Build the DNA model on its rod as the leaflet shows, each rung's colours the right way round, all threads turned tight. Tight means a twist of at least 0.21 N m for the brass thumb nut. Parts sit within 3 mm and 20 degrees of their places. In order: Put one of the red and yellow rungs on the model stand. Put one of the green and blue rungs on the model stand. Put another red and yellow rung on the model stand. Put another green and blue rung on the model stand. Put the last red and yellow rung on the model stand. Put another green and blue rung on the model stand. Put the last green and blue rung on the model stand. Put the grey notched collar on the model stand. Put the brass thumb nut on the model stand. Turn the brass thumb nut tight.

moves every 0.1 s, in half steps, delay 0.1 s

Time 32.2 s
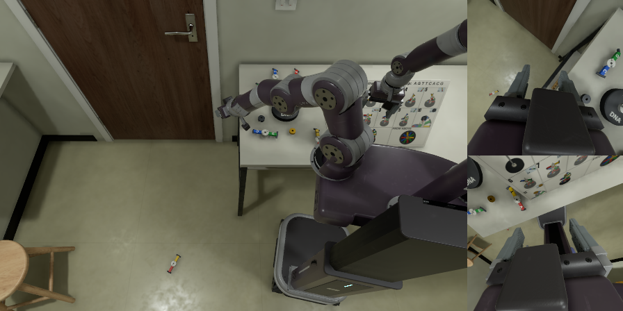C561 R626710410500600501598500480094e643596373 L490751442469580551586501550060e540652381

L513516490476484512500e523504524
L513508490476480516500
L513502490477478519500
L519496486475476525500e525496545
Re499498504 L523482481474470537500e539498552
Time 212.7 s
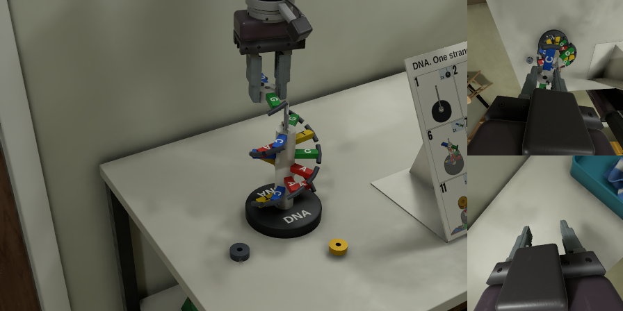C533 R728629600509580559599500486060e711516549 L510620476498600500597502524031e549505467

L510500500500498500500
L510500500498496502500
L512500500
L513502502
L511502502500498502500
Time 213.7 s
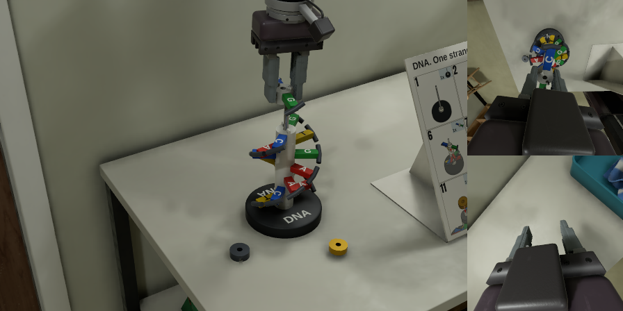C533 R728629600509580559599500486060e711516549 L516621477496600499596504527031e552504468

L508504501
L506506501
L502508500
L500510498
L498512498
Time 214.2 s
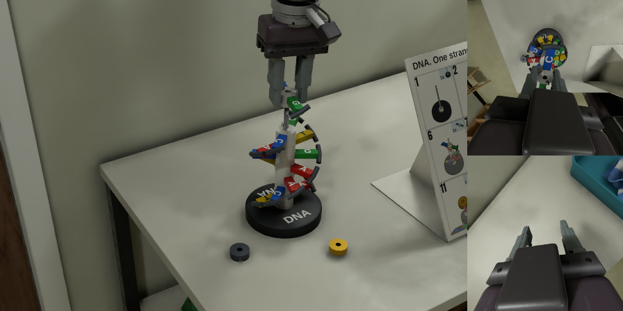C533 R728629600509580559599500486060e711516549 L517623478495600499596505528031e552505469

L500512498
L502510500
L502510500
L502510500
L502510498
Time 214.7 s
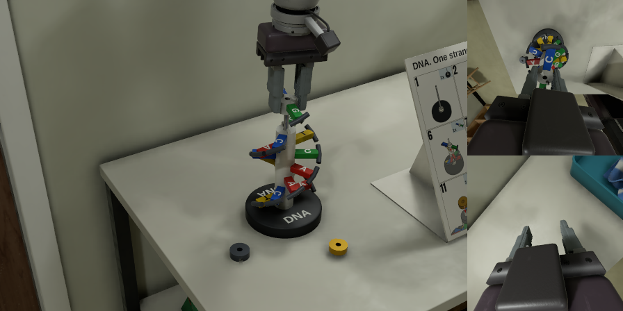C533 R728629600509580559599500486060e711516549 L517627478495600499596505527031e550507469

L502510500
L502512500
L502512500
L502510500
L502508500
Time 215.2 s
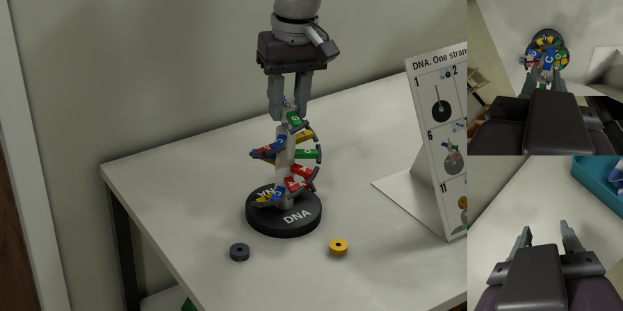C533 R728629600509580559599500486060e711516549 L517630478495600499596505527031e548509470

hold
hold
hold
L500510498501500496500
L500520498502498489500
L500520500
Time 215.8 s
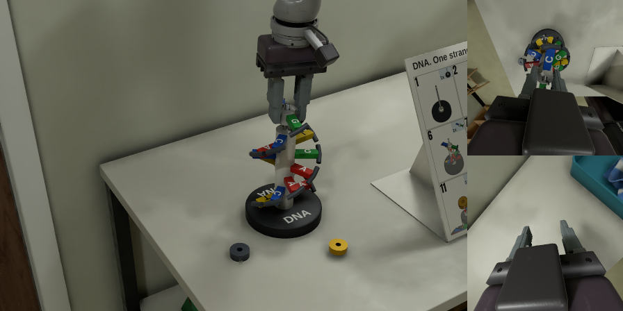C533 R728629600509580559599500486060e711516549 L517632478498600499596503528031e545512470

L498516500502500498500
L500508498
hold
hold
hold
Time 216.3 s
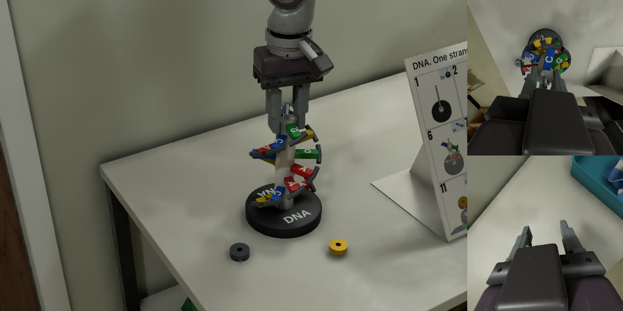C533 R728629600509580559599500486060e711516549 L517635478500600500596500528031e544513470

L500502498500500500519
hold
hold
hold
L500494500
L500478500
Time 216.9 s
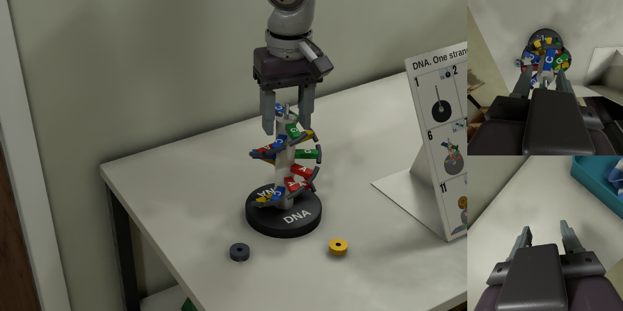C533 R728629600509580559599500486060e711516549 L517635478500600500596500528050e544513470

L500462498500500500510
L499446496
L495440487500502498500
L482446457501504494500
L469462422504508489500
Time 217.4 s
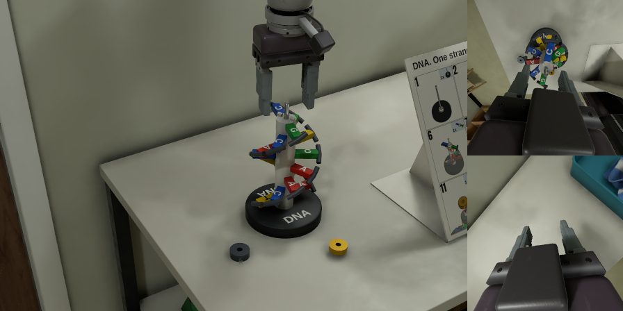C533 R728629600509580559599500486060e711516549 L516623476501600500596500527060e549505466

L461496399507510484500
L459530392513512483500
L459566410522510488500
L458592437530508496500
L459612463530508509500
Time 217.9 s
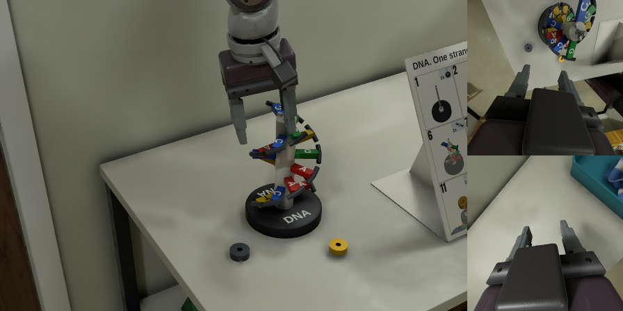C533 R728629600509580559599500486060e711516549 L507626454512599511597486518060e539512451

L463620478524506520500
L475616484517504523500
L483604487510502522500
L490580492505502515500
L497556496500500510500
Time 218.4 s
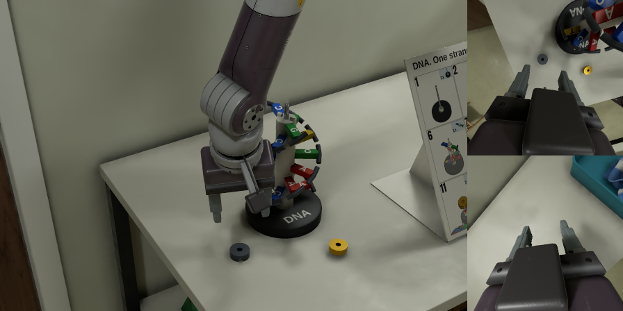C533 R728629600509580559599500486060e711516549 L499658447500595531599496510060e529543437

L500536502499500506500
L500522502
L500512502
L500508502
hold
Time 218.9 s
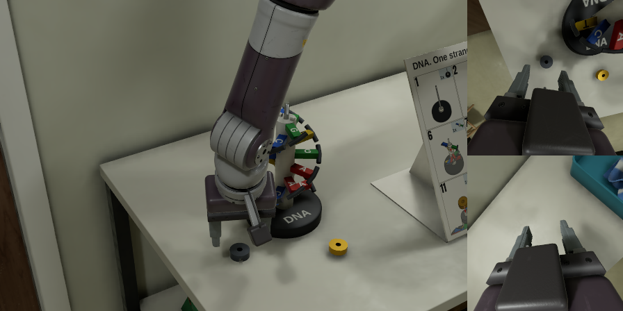C533 R728629600509580559599500486060e711516549 L498666447497595531600500510060e529548438

hold
hold
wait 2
L501514508
L503530516
L503538518
